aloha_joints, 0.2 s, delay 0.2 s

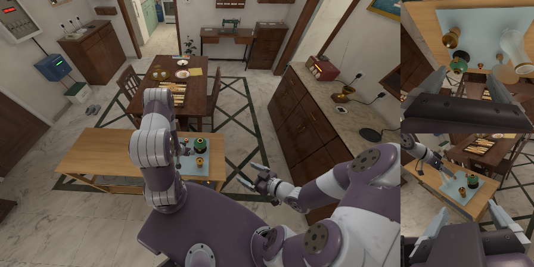R joints 14 5 49 130 -77 -56 -7, 309 -63 386, 34 75 -56, 92 -39 4, 94. L joints 30 21 54 116 -20 -38 0, 342 299 249, 48 3 -88, -18 98 -6, 94. Torso joints 938. Base. Camera 8 33 1005, 53 26 -81, 44 -90 0
[0.531, 0.360, 0.947, 2.020, -0.348, -0.669, -0.003, 1.00, 0.242, 0.086, 0.854, 2.272, -1.346, -0.986, -0.126, 1.00, 0.938, 0.000, 0.000, 0.000]

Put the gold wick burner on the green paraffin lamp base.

[0.421, 0.445, 0.863, 1.996, -0.265, -0.562, 0.506, 1.00, 0.242, 0.087, 0.854, 2.272, -1.347, -0.986, -0.126, 1.00, 0.938, 0.000, 0.000, 0.000]
